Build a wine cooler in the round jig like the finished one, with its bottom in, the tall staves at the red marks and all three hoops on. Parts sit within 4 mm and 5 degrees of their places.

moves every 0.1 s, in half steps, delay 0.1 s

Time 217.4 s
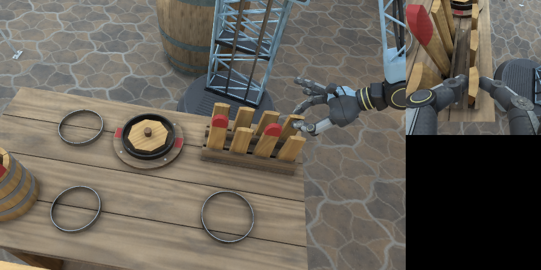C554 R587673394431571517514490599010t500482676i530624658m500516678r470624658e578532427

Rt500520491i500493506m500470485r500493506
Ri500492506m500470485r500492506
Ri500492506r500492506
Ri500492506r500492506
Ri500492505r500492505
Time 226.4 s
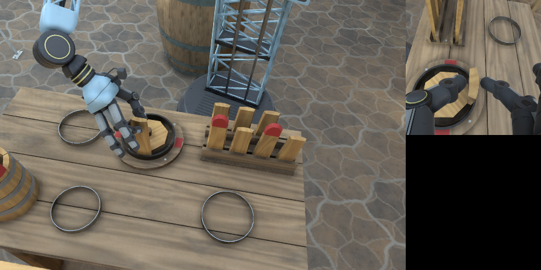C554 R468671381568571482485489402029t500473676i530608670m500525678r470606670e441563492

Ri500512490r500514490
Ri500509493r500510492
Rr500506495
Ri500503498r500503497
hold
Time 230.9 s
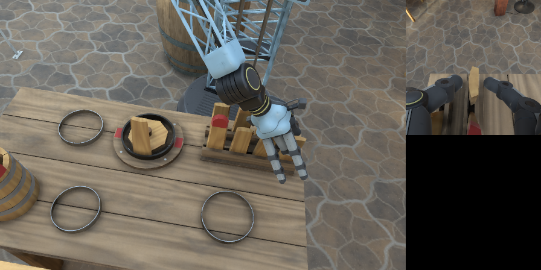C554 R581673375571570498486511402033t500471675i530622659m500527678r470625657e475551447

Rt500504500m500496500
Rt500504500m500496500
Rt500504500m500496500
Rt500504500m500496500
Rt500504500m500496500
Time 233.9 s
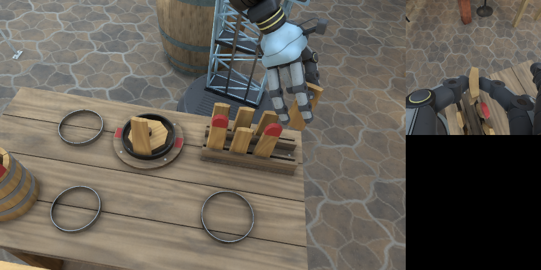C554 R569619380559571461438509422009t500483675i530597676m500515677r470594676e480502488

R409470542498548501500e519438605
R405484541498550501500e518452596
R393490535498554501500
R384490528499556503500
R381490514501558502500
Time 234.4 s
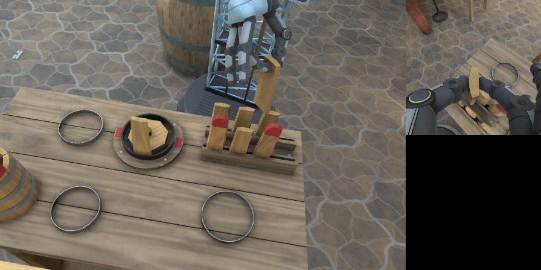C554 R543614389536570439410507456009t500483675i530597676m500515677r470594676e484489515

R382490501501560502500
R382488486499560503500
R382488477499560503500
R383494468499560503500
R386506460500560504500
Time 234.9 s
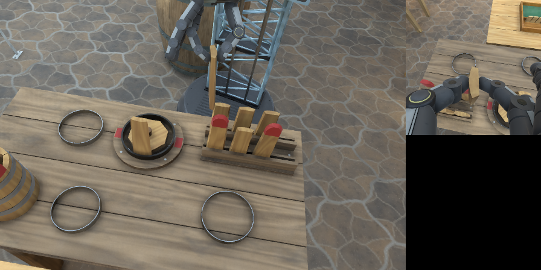C554 R506612386493571429402506516009t500483675i530597676m500515677r470594676e493483517

R399532464500558504500e495520424
R414560470502558504500e457550412
R440586481502556504500e442572394
R468602489502554504500
R489608494500550504500
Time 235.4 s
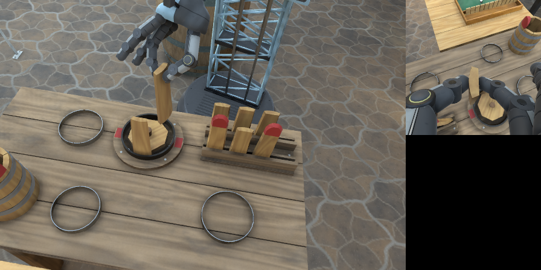C554 R485627381460571442420504560009t500483675i530597676m500515677r470594676e484496493

R497614497499542503500
R500612500501532502500
R501602502501520502500e488578412
R503582501501510502500e489564437
R503560501500504500500e487550462
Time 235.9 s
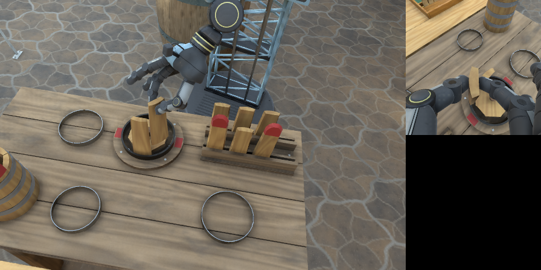C554 R483655382443570458442502581009t500483675i530597676m500515677r470594676e477518469

R498538501
R500516500
hold
R502500499
hold
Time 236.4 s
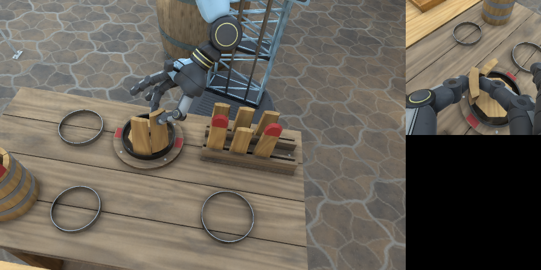C554 R483662382443570458443502582009t500483675i530597676m500515677r470594676e476523466

hold
R496504506497500499500
R492510512497502497500
R492516512
R494520507497500499500
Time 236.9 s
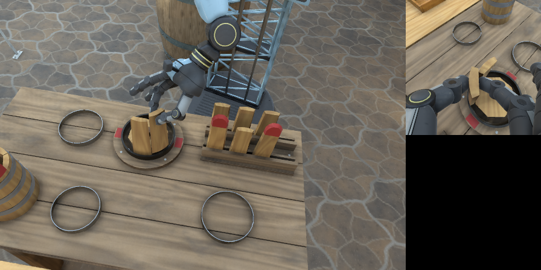C554 R482664383443571458444504582009t500483675i530597676m500515677r470594676e474524467

R497524503497500499500
R496526506497500497500
R497522503
R497518503499500498500
R499510503
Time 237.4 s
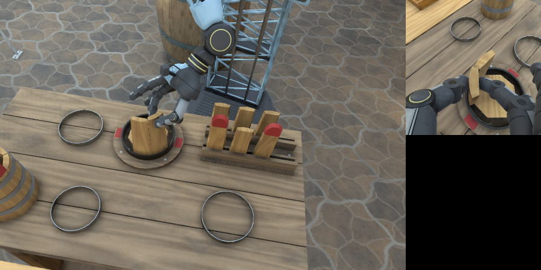C554 R481670384444571456443507582009t500483675i530597676m500515677r470594676e471529466

hold
hold
R502500499
hold
R500500500
Rt500509497m500485494
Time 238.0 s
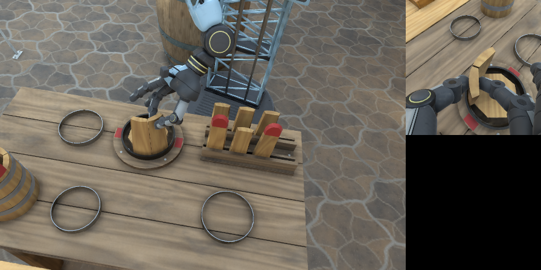C554 R481671385445571456444507582010t500482675i530597676m500516678r470594676e470530466

Rt500501500m500499500
Rt500499500m500501500
hold
Rt500499499m500500499
Rt500499500i500502499m500501500r500502499
Rt500495500i500505497m500505500r500506498
Rt500489500i500515491m500510500r500517491
Ri500519488r500520489
R500500500t500494501i500516489r500518488
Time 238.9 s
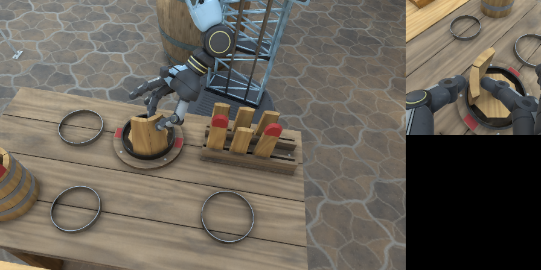C554 R481671385445571456444507582031t500472675i530614666m500526678r470613666e470530466

Ri500512491r500513490
Ri500508493r500508493
Rr500505495
Ri500503497r500503498
hold
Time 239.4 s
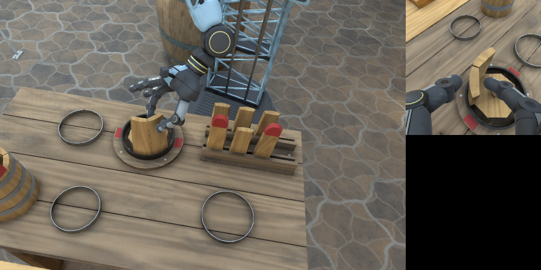C554 R481671385445571456444507582034t500470676i530623658m500527678r470624657e470530466

hold
R500480500
R503460501
R520448511r500501499
R542450524500504500500e526458511
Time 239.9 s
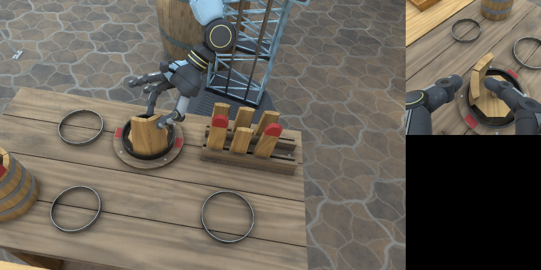C554 R483664386445571456444507582034t500470676i530624657m500527678r470624658e473523469

R574468539503514501500e539476480
R601488552505526502500e555496443
R618498555508534503500r500502498e565512421
R623500553509536505500e574522411
R628500545510538504500e581532406
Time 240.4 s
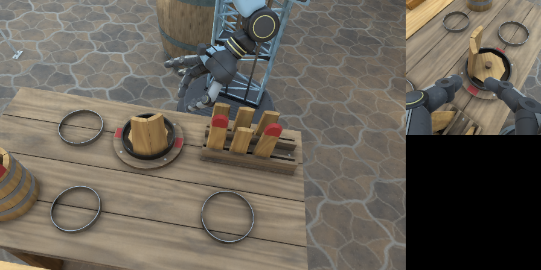C554 R509659399435571473464503593034t500470676i530624657m500528678r470623659e488522455

R631500531510538503500e584538409
R635500512510540503500e587546411
R637500496512540502500e588554414
R637500481511538500500e591558422
R631500472509536501500e590558431
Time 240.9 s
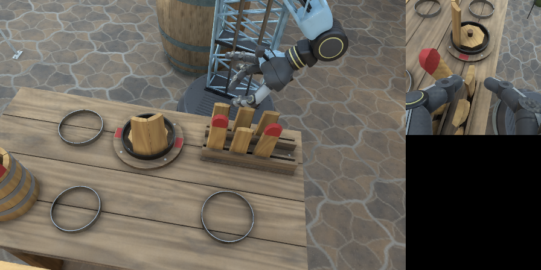C554 R545659402430571503499494600034t500470676i530625657m500528678r470623659e511534432

R618500471507530501500e582554443
R600504474506520500500
R569512483502510499500
R539520490
R516514496
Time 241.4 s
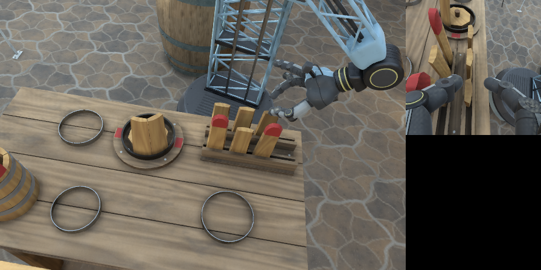C554 R569661397431570518515490598034t500470676i530625657m500528678r470623659e528545422

hold
hold
hold
hold
R497514499502500499500
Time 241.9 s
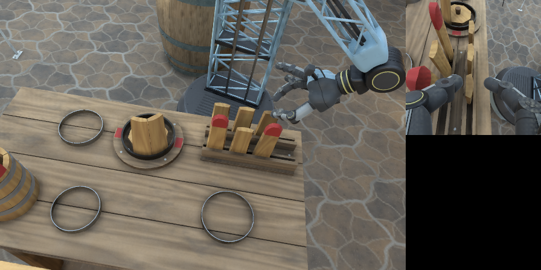C554 R569661397431570517515490598034t500470676i530625657m500528678r470623659e529545421

R496526500502498499500
R496536500
R498540501
R498538501e500530489
R497530499e497526493
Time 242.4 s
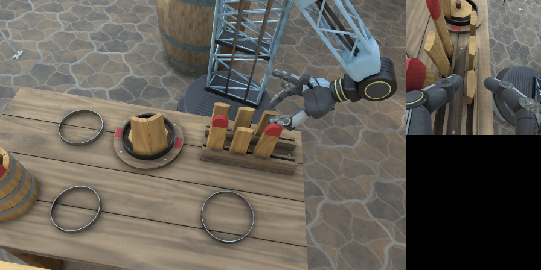C554 R568671397431570517514489598034t500470676i530625657m500528678r470623659e529552419

R498516501
hold
hold
R500500500t500502500m500499501r500502498
Rt500505500m500496501
Rt500505500
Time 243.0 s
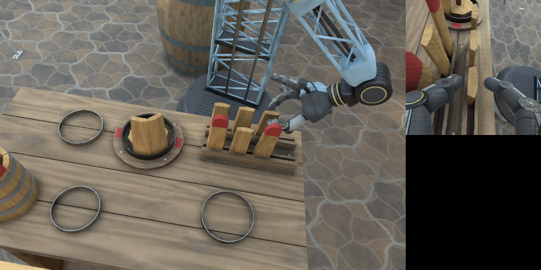C554 R568673397431570517514490598033t500471676i530625657m500527678r470622659e529554418

Rt500505500m500494500
Rt500505500m500494500
Rt500505500m500494500
Rt500505500m500494500
Rt500505500m500494500
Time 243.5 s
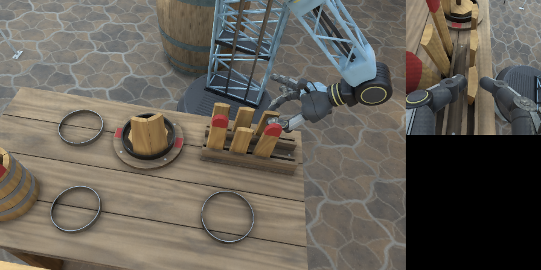C554 R568673397431570517514490598017t500479676i530625657m500519679r470622659e529554418

Rt500505500m500494500
Rt500503499i500500501m500494498
Rt500510495i500495504m500482491r500499500
Rt500518492i500493506m500471485r500496504
Rt500520490i500490508m500469483r500493506
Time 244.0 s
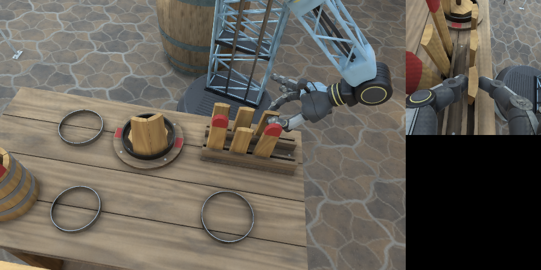C554 R568673397431570517514490598009t500482676i530621661m500514678r470619662e529554418

Rt500520491i500494505r500493505
Rt500520491i500496503r500493505
Ri500498501r500493505
Ri500498502r500493504
R500496500i500498502
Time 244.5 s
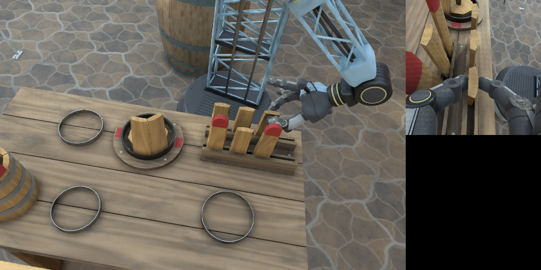C554 R568673397431570517514490598008t500482675i530609669m500514678r470609669e529554418

R500482500
R500462500r500494503
R500444500i500498501r500493503
R500430500500498500500i500497502r500494503
R500414500500496500500i500496502r500494503e488444524
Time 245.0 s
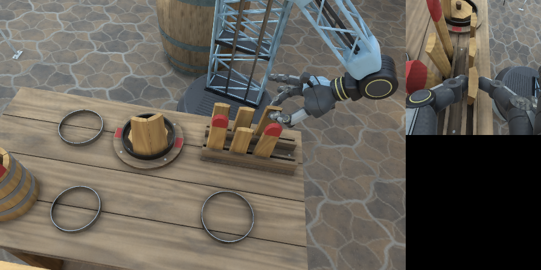C554 R568664397431571517514490599008t500482675i530606671m500514678r470599674e528545422

R500400500500494500500e487434531
R498386501501484502500e491420541
R500378504501472502500i500497501e492410553
R495372504498460501500e484402567
R484376504498454501500i500496502e474400578
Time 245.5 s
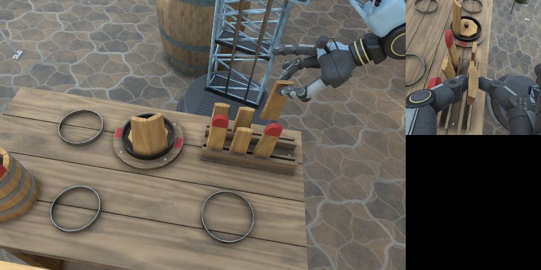C554 R568630397430571501492490599008t500482675i530600674m500514678r470595676e524522435

R467396503501456502500i500495502e462412581
R452418498501460502500e452426584
R442436496499462503500e444438586
R433462495498464501500
R427484495500468500500e445458581
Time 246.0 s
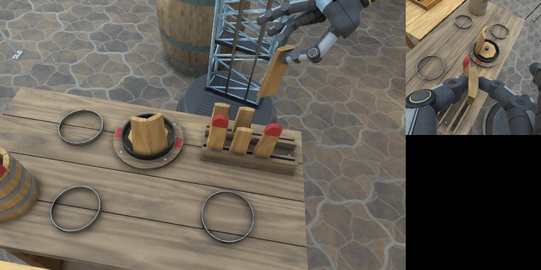C554 R557610396433570476457491590008t500482675i530595676m500514678r470595676e510502458

R422494493500468500500e470442596
R420500494498466501500e496426612
R416506495498464501500e513424616
R413510494499464498500e524430611
R415510494499466498500e532440599
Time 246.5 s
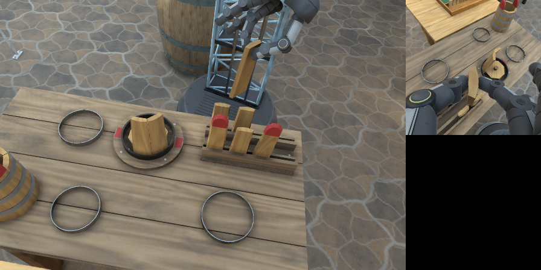C554 R535610393444570455431491572008t500482675i530595676m500514678r470595677e508485486

R420510494499468498500e536452583
R424510494499468498500e524466568
R422510493499468498500
R420510494499468498500
R418510495499468498500
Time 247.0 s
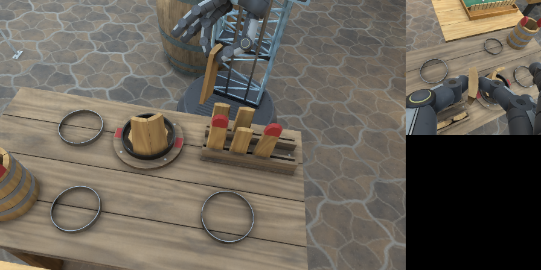C554 R513613391461570440412491547008t500483675i530595676m500514678r470595677e509478504

R419510492500468500500
R416510491499466498500e420530548
R414512490499466498500e408538551
R403512490497462499500
R388514485497456499500
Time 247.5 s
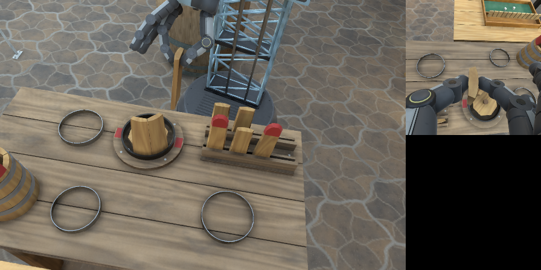C554 R491616388483571432402492516008t500483675i530595676m500514678r470595677e489485517

R373520485498450496500
R367532487498448496500
R379554489499448498500e393598507
R402582493499448498500e407600473
R435604494499452498500e423598454
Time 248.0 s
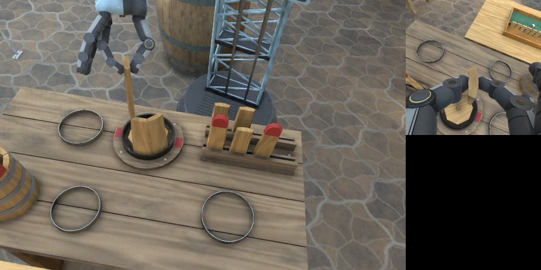C554 R460626385518571431405493469008t500483675i530595676m500514678r470595677e462508521

R468616500500462500500
R489614505500474500500
R502598506500486500500
R507580506500494500500
R508558503
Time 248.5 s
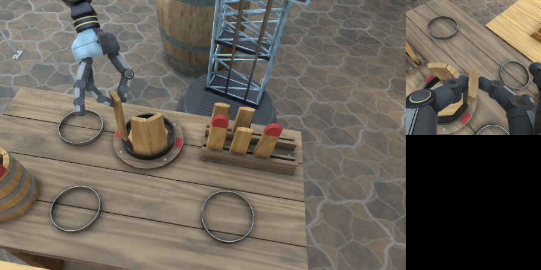C554 R454656385537570439418494444008t500483675i530595676m500514678r470595677e447532513

R505536502501500502500
R501514502
R503502501
hold
hold
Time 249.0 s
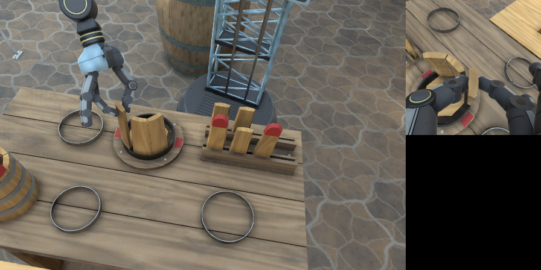C554 R455662386537570439418494443008t500483675i530595676m500514678r470595677e445535512

R507504501499498503500
R515508505498496505500
R514516503
R510520503499498503500
R505524502499498503500
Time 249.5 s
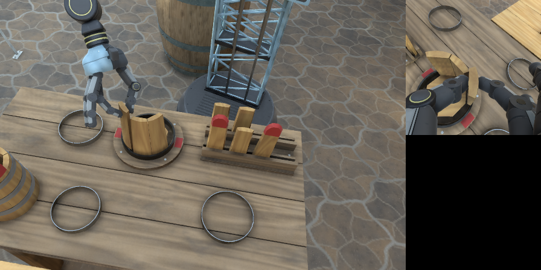C554 R458665386536571439419491442008t500483675i530595676m500514678r470595677e444537513

R503524503499500503500
R503522503499500503500
R503520503499500503500
hold
hold
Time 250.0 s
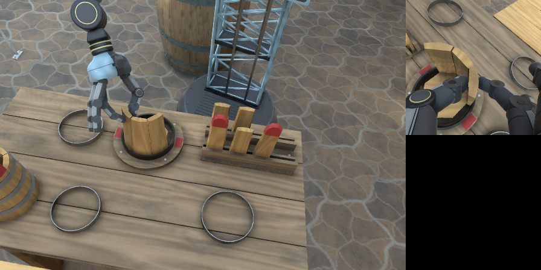C554 R459671387535571439420489441008t500483675i530595676m500514678r470595677e442541513

hold
R502500499t500515494i500499500m500476489
Rt500505498i500499500m500492497
Rt500499500i500501500m500500501
Ri500501500m500501500
Rt500499500
Rt500499500m500500499
Rt500497500m500502499
Rt500492500i500509495m500507499r500510495
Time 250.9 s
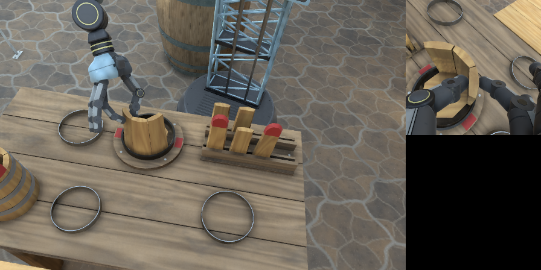C554 R459671387535571439420489441014t500480675i530595676m500517678r470595677e442541513

R500500500t500489500i500517491m500511500r500517491
Rt500492500i500517490m500509500r500520487
Rt500496500i500516489r500518487
R500500500i500513490m500501500r500513490
Ri500510492r500508493
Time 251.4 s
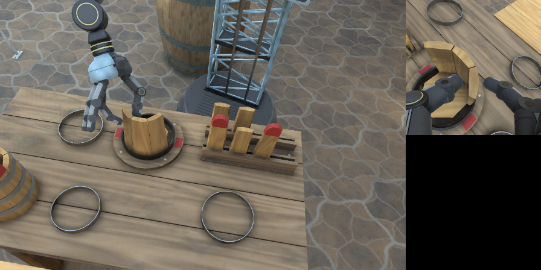C554 R459671387535571439420489441034t500470676i530616664m500528678r470618662e442541513

Rr500504497
hold
Rr500501499
Ri500501499
R500496500r500501499
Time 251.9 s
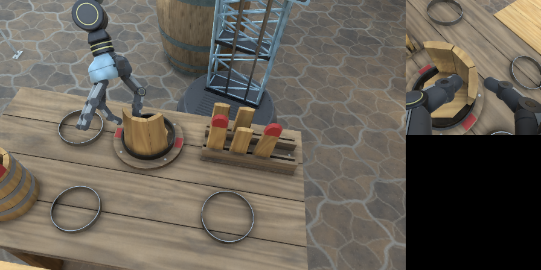C554 R459671387535571439420489441034t500470676i530624658m500527678r470623658e442541513

R500482500r500503497
R500464500
R504442500500502500500r500504496
R514428498500506500500
R543428495500522500500
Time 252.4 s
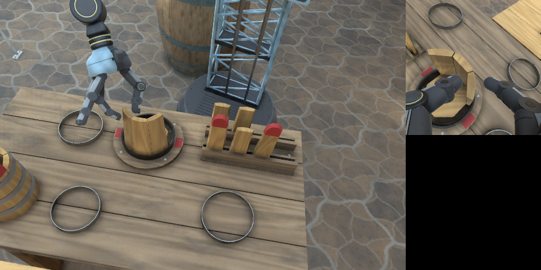C554 R459662387534571438419489442034t500470676i530624657m500527678r470621660e447531515

R572440492500538500500
R581462493498546501500
R573486494500546500500
R567498494499546498500e494512490
R571498493499546498500e504504462
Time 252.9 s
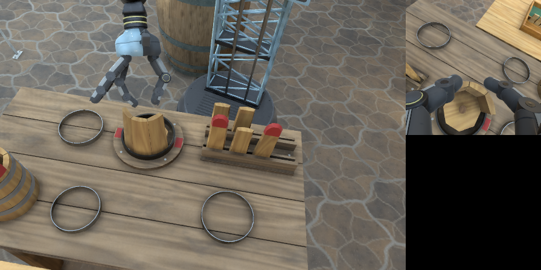C554 R477651386509571430404489476034t500470676i530624657m500527678r470622660e450524517

R574496491498548501500e523486430
R573496489498548501500e539478406
R573498488500548500500e541486395
R572500490500548500500e543498387
R570500491500548500500e547506383
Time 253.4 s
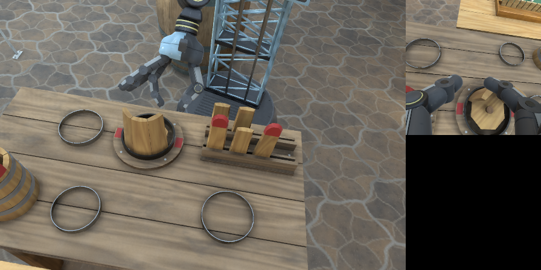C554 R496650384478571433403490521034t500470676i530624657m500527678r470622660e459522494

R571500488500546500500e554512383
R570500486500546500500e560518383
R568500487501548502500e564524383
R568500487503548501500e569526388
R570500486502548499500e571530393
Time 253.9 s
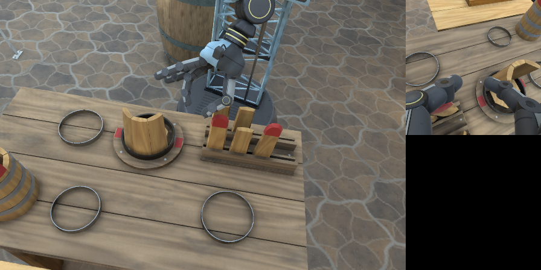C554 R515650382449571451424490564034t500470676i530624657m500527678r470622660e474527464

R572500486500548500500e577534397
R576500484500552500500e582540399
R580500484500556500500e586546404
R586500484500560500500e592552408
R590500483500564500500e594558414
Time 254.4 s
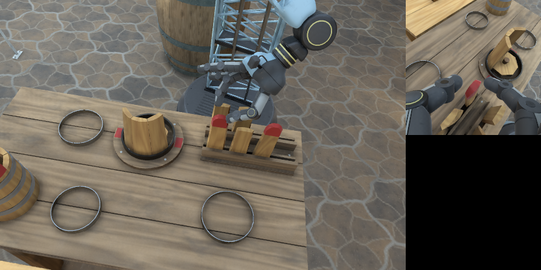C554 R533649380433571477459490591034t500470676i530624657m500527678r470622660e496538438

R596500480502564499500e597562419
R596502482502562499500e599550431
R593502485501548502500e612510452
R583504487501532502500e617480469
R560510493500516500500e591474484
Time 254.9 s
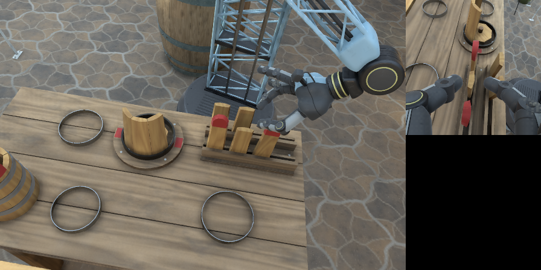C554 R561650377430570517513489599034t500470676i530624657m500527678r470622660e525545423

R533516495e556480494
R510512498e525492498
Re505494502
hold
hold
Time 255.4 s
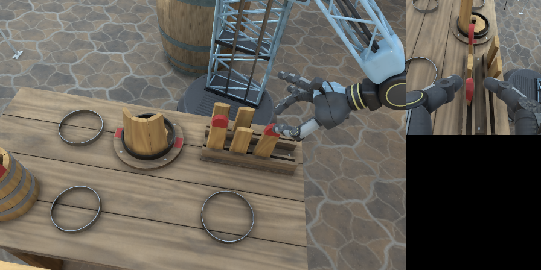C554 R565652376431570518515490598034t500470676i530624657m500527678r470622660e532542422

R500512500499498498500
R502526499
R502536499500498500500
R502540499
R498538501
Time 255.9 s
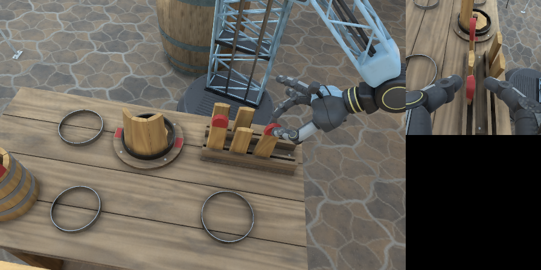C554 R566658376431570517514490598034t500470676i530624657m500527678r470622660e533547420

R498530501
R500516500
hold
hold
Rt500501500m500499500r500503497
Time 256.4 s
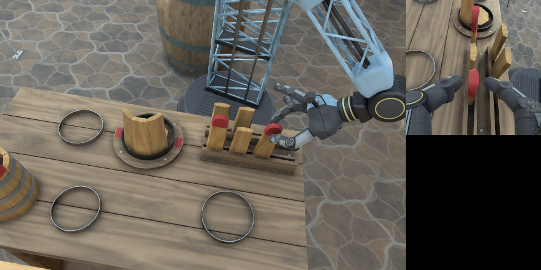C554 R566663376431570517514490598034t500470676i530624657m500527678r470622660e534549419

Rt500504500m500496500
hold
Rt500504500m500496500
Rt500504500m500496500
Rt500504500m500496500
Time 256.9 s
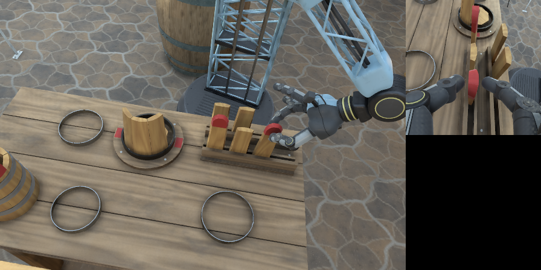C554 R566663376431570517514490598025t500474675i530624657m500523678r470621661e534549419

Rt500504500m500496500
Rt500504500m500496500
Rt500504500m500496500
Rt500504500m500496500
Rt500504500m500496500
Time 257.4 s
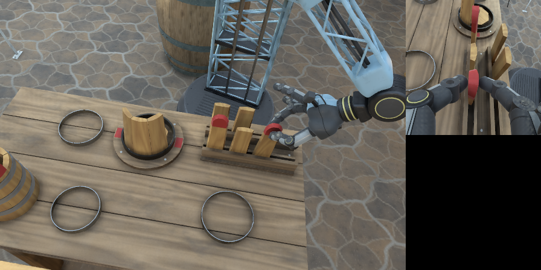C554 R566663376431570517514490598013t500480676i530624657m500517678r470621661e534549419

Rt500499500m500499500
Rt500507497i500497503m500488495r500502498
Rt500514494i500493506m500477489r500499501
Rt500520491i500493506m500471485r500495504
Ri500492506r500493505
Ri500492506m500471486r500492506
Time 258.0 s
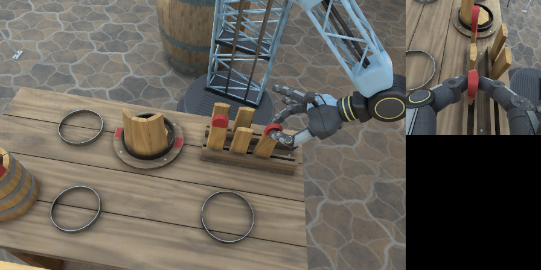C554 R566663376431570517514490598009t500482675i530618662m500514677r470617664e534549419

Ri500492506r500492505
Ri500492505r500492505
R498496501i500492505
R498480501i500492505r500494504
R500462500i500492505r500494503
